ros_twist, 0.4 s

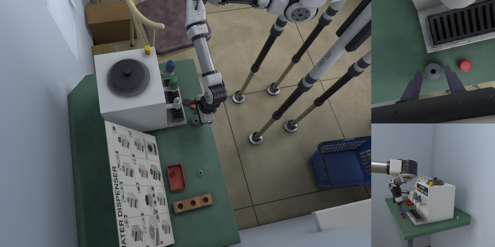R 642 179 35, 20 -3 -98, -10 -99 1, 48. Base. Camera 868 558 1121, -15 -32 -94, -95 30 5

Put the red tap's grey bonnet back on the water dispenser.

twist: {linear: {x: 0.000, y: 0.002, z: -0.038}, angular: {x: 0.00, y: 0.00, z: 0.00}}
gripper: {position: 0.048}
cmd_vel: {linear: {x: 0.000, y: 0.000}, angular: {z: 0.000}}
